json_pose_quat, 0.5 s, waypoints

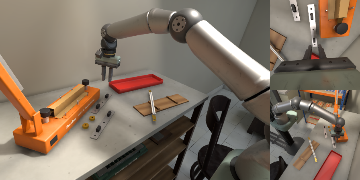R 734 1 115, 0 0 -100, 85 52 0, 22. Base. Camera 107 484 465, 59 -67 -45, -70 -71 13
{"arm": {"position": [0.734, 0.001, 0.115], "rotation": [0.002, 0.490, 0.872, 0.000], "gripper": 0.022}, "base": [0.000, 0.000, 0.000]}

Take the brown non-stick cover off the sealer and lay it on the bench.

{"arm": {"position": [0.735, 0.100, 0.142], "rotation": [0.002, 0.489, 0.872, -0.001], "gripper": 0.035}}
